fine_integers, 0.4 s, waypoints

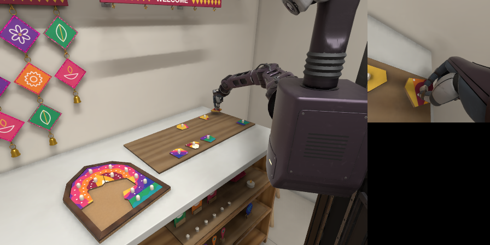R 324 -740 811, 2 -4 -100, 53 -85 4, 3, tips 13 28 104, 13 51 105, 6 37 61, -8 34 54, -18 33 48. Base. Camera 209 484 1255, 23 -89 -40, -97 -24 -3
32374,-74013,81065,29802,8581,163,289,1275,2850,10426,1317,5095,10500,553,3703,6058,-803,3379,5379,-1800,3293,4821,0,0,0

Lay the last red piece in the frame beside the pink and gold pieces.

37542,-60531,82290,28628,11977,303,0,1282,3043,10372,1333,4933,10452,548,3693,6037,-808,3385,5371,-1786,3291,4801,-2,-1,-1
